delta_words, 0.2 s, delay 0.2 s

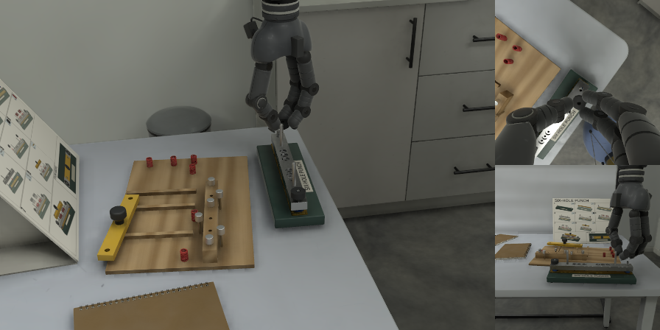R 45 464 1015, 1 100 0, 80 -1 60, 11, tips 0 -18 176, 15 17 178, -15 14 177. Camera 553, -2 48 88, 100 3 0

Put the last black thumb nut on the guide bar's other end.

R left 3 down 3 away 5 close 11t500507498i500494498m500495498
